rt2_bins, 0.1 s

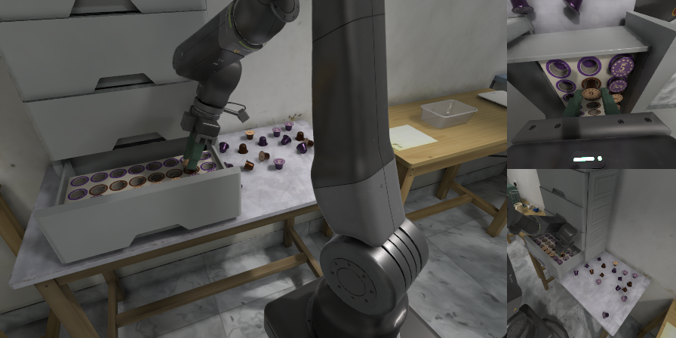R 497 152 146, 4 41 -91, -100 9 0, 36. Base. Camera -117 287 536, 74 -37 -57, -45 -89 -1

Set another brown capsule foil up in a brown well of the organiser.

0 128 128 126 128 128 128 175 128 128 128
